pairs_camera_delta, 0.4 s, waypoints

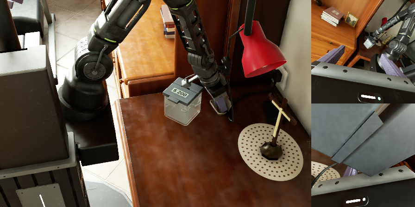R 235 6 1445, 35 59 72, -36 -62 69, 29. L -486 -351 1374, 93 33 16, 3 37 -93, 110. Camera 1008, -2 -74 -68

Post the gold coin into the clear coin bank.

R: position x=+0 y=+1 z=+0 rotation rx=-0.1 ry=+0.0 rz=+0.0 grip=-3 | L: position x=+0 y=+0 z=+0
